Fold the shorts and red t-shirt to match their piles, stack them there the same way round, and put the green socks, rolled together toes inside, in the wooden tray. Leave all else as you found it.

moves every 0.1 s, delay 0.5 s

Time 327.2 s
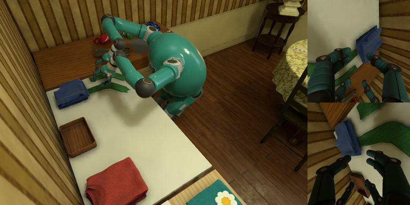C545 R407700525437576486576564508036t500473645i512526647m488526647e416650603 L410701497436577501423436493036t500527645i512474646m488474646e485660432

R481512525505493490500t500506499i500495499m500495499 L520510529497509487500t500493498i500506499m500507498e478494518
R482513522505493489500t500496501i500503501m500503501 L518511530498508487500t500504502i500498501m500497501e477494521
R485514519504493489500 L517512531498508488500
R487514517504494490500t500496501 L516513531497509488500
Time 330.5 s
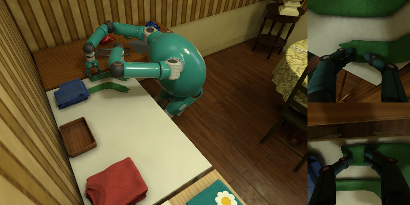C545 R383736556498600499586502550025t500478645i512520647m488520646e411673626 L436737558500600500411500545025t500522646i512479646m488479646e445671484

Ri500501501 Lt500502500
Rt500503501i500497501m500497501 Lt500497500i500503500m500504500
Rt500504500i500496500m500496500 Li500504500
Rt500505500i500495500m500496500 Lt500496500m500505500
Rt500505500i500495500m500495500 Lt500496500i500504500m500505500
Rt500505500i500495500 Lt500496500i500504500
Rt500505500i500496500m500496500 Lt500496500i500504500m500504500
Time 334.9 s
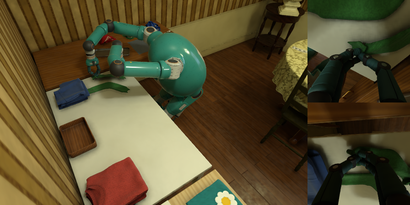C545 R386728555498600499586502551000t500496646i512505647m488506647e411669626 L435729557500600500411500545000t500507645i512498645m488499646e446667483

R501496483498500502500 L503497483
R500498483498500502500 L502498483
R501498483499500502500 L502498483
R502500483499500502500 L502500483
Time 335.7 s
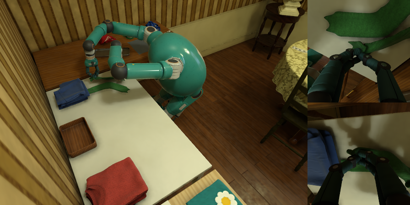C545 R386723541492600495586510550000t500496646i512505647m488506647e410667616 L436724543500600500411500545000t500507645i512498645m488499646e451663469

R504506484499500502500e500502487 L500505484
R503508485499500502500e500503488 L500507485
R503510487499500502500 L500511486
R502513490499500502500 L501514489
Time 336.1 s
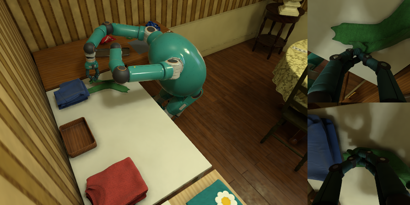C545 R387724533489599493586513550000t500496646i512506647m488506647e410667610 L436725536500600500411500545000t500507645i512498645m488499646e454665463

R501515493 L501515493
R501514496 L500513496
R501510498 L500509499
L500505500
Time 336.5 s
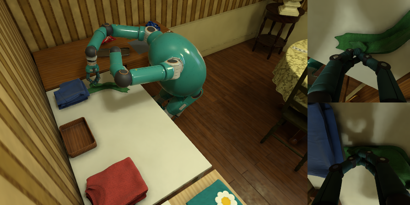C545 R389727527486599492585516550000t500496646i512506647m488506647e410668605 L436729529500600500411500545000t500507645i512498645m488499646e457667457

hold
R500500500
hold
hold
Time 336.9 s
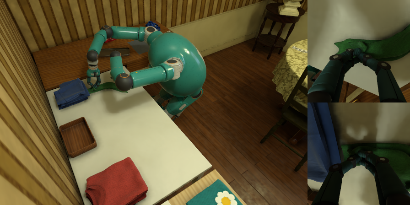C545 R389733524485598491585518550000t500496646i512506647m488506647e410671603 L436734527500600500411500545000t500507645i512498645m488499646e457670455

R499501502500500499500 L501501501
R498502504501500498500 L501501502
R498502506501500498500 L501502502
R498502505501500498500 L500502502
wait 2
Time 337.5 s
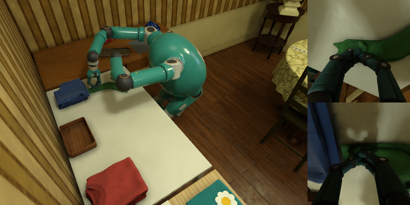C545 R389733525485598491585517550000t500496646i512506647m488506647e410672604 L436734527500600500411500545000t500507645i512498645m488499646e457670455

hold
R499500500t500526482i500479488m500479488 L501500500t500476484i500517490m500517489
R498500500501500499500t500509493i500494495m500494495 L502500499t500491494i500502497m500502496
R498500499t500488499i500511499m500511499 L502500499t500510499i500485500m500484500
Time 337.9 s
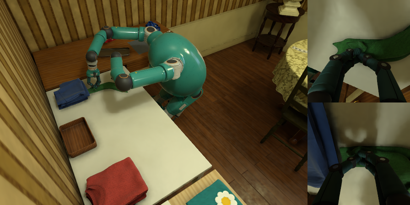C545 R388734527488599493585514550000t500496646i512506647m488506647e410672604 L437735528500600500411500545000t500507645i512498645m488499646e456670456

R498499498t500480500i500517500m500517500 L502500499t500518501i500479501m500478501
R498499498t500478501i500519501m500519501 L502500499t500521502i500478502m500477502
R498500499500500499500t500487501i500512501m500511501 L502500499t500512501i500488501m500487501
R498501499t500496500i500504500m500504500 L502500499t500504501i500496501m500496501
R498500498501500499500 L503500499t500499500
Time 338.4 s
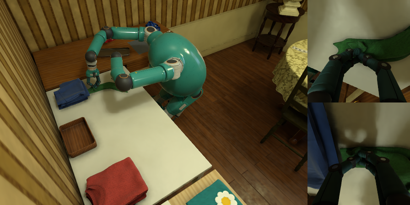C545 R388734526489599494586513550000t500495644i512507645m488507646e410672603 L437735528500600500411500545000t500507643i512495644m488497645e457670455

R498500498t500501500i500499500 L503500499t500497500i500502500m500503500
R498500499 L502500498t500492498i500506498m500507498
R498500500 L502500499t500491498i500507498m500508498
R498499499 L502499499t500495499i500505499m500505499
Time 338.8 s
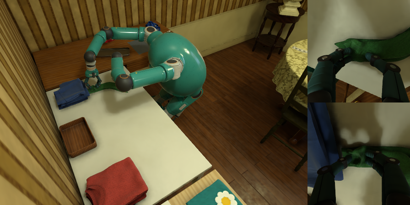C545 R387734526490599494586512550032t500475645i512524646m488523647e410673603 L438735527500600500411500545032t500525645i512476646m488476647e457670455

R499492499 L502493499t500505501i500496501m500495501
R501484500 L501486499
R501480501499500501500 L501482500
R501481501e501487504 L501482500t500503501
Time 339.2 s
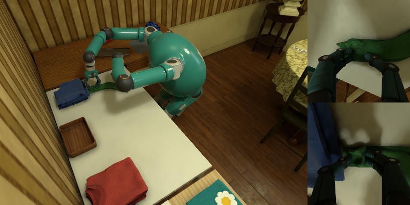C545 R386734525490599494586511550030t500476645i512523646m488523646e410673601 L439735527500600500411500545021t500519644i512481645m488482646e458670454

R501481501499500502500 L501483500
R501483501 L501484499
R501489501 L501490500
hold
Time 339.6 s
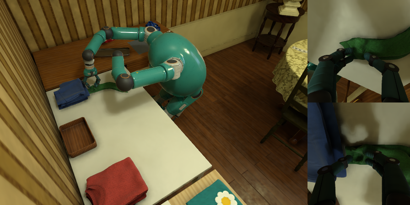C545 R386728525490599494586512550030t500476645i512523646m488523646e410670602 L440730526500600500411500545028t500523645i512478646m488478646e458668454

hold
hold
R503499500500502500500t500496500i500504500m500504500 L500498489500499500500e508496491
R506497501500505500500 L501496477500498500500e516495482
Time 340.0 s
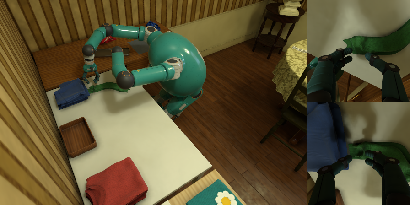C545 R387721526488599493585514550030t500476645i512523646m488523646e411666603 L440724526500600500411500545030t500524646i512477646m488477647e459664453

R509495501501507499500 L503495467500498500500e523498474
R511495502501508499500 L505494462500498500500e529498470
R514497502500508499500 L507494458500497500500
R515497501500508499500 L509494458500497500500
R516498500501508499500 L510494459500497500500
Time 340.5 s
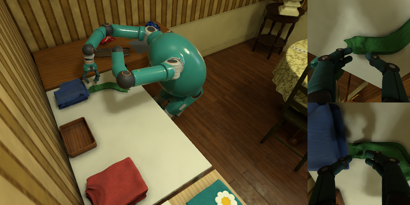C545 R388721526488599493586514548034t500474645i512525646m488525646e411666603 L440723523500600500410500544030t500524646i512477646m488477647e463663450

R517499500501509499500 L511495460
R518499500500509499500 L513496460500498499500
R518499500500508499500e502493499 L515496461500497499500
R518499500501508499500 L517496461500497500500e545495485
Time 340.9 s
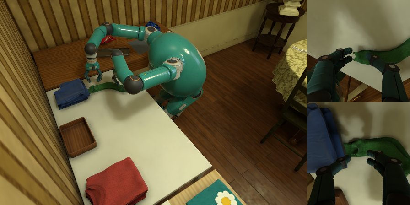C545 R393719527488599495592513538038t500472645i512527646m488527646e411664604 L442721506500600500409500540030t500524646i512477646m488477647e477663437

R519499500501508499500 L519497462500497500500
R520499499500509499500 L520497463
R520502500500511499500 L522499463499498500500
R520501499500512499500 L523498464499498500500
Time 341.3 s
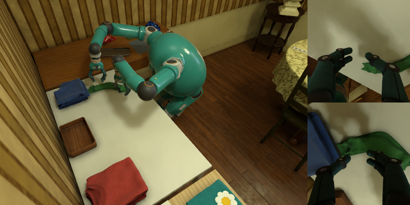C545 R400719526489599497596511526038t500472645i512527646m488527646e412662603 L447719489500600500407500537030t500524646i512477646m488477647e495663427

R522502498500512499500 L524499465500498500500
R523503498500512499500 L525499465500498500500
R523504497500512499500 L526499465500498500500
R524505497500511499500 L526499467
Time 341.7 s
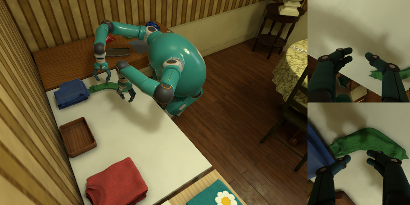C545 R408719526490599498599510513038t500472645i512527646m488527646e413660602 L456717472500600500406500534030t500524646i512477646m488477647e515661422

R525506497501511499500 L526499467500498500500
R525506496501512499500 L527499468e539501512
R525507496500511499500 L528499469500498500500
R526507496500511499500 L529499469
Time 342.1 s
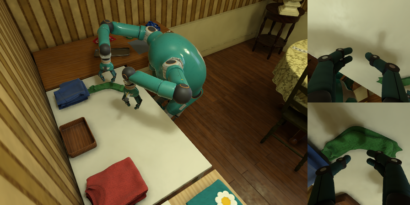C545 R418720526491600500599509494038t500472645i512527646m488527646e413660599 L466717456499600500405499531030t500524646i512477646m488477647e537660423

R525507496500511499500 L530500470499499499500
R526508495500511499500e505496486 L531500470499498499500
R525508496500510499500e505496487 L530500471500498500500
R521506497500508500500e504501487 L525500477
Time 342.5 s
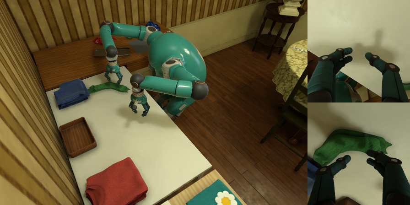C545 R429722524492600502597508477038t500472645i512527646m488527646e414659594 L478716442499600501404499529030t500524646i512477646m488477647e554660429

R515504497500506500500e502503491 L518500484
R507503498e501501496 L509500492
hold
hold
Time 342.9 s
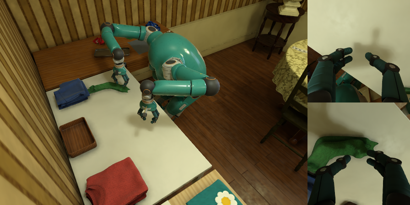C545 R440726522493600503592507462038t500472645i512527646m488527646e416659588 L491716429500600500403500526030t500524646i512477646m488477647e567660436

R500499500
hold
hold
R500503500
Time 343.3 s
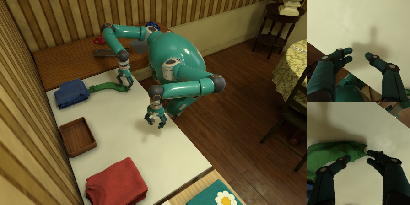C545 R445728521493600503589507455038t500472645i512527646m488527646e417659586 L498716423500600500403500526030t500524646i512477646m488477647e571660439

R500506500
R501508500
R501509500
R501510500
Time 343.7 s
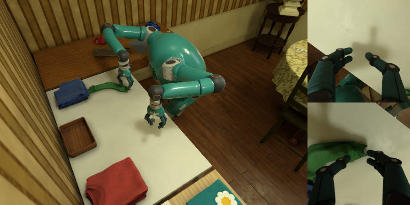C545 R445727521493600503589507455038t500472645i512527646m488527646e417659586 L498716423500600500403500526030t500524646i512477646m488477647e571660439

R501511500
R500511500
R500510500
R501508500
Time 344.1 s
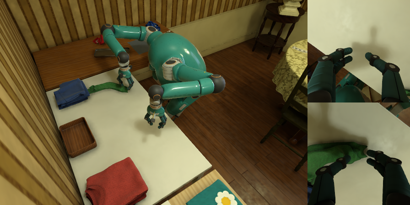C545 R446730521493600503589507456038t500472645i512527646m488527646e416661585 L498716423500600500403500526030t500524646i512477646m488477647e571660439

R501506500
hold
hold
R498501500500500499500t500504500i500496500m500497500
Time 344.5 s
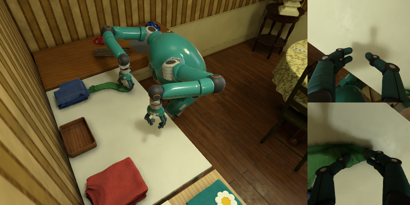C545 R446735521493600503589507455038t500472645i512527646m488527646e416664584 L498716423500600500403500526030t500524646i512477646m488477647e571660439

R497501501m500496500
R497501501t500504500i500496500
R497501501t500504500i500496500m500496500
R497501501499500499500t500504500i500496500m500496500
R497501501t500504500i500496500m500496500
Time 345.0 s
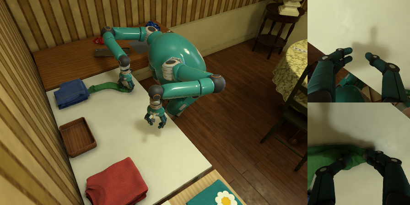C545 R446736521494600503589507456038t500472645i512527646m488527646e416665584 L498716423500600500403500526030t500524646i512477646m488477647e571660439

R497501501t500504500i500496500m500496500
R497501501500500499500t500504500i500496500m500496500
R497501501i500496500m500496500
R497501501t500503500i500496500m500496500
